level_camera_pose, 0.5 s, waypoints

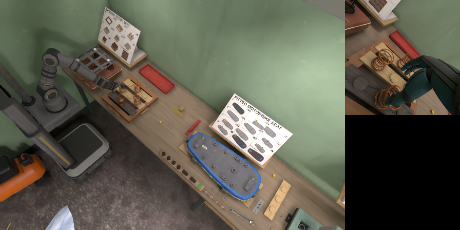R -315 1349 981, -3 100 -1, 71 3 70, 67, tips 12 0 104, 18 79 105, 3 79 106. Base. Camera 1515, 6 86 50, 100 -7 0
R421837495497600499571503570067t500500500i500500500m500500500 B500500500

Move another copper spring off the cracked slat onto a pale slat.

R425839488501600501567499574066
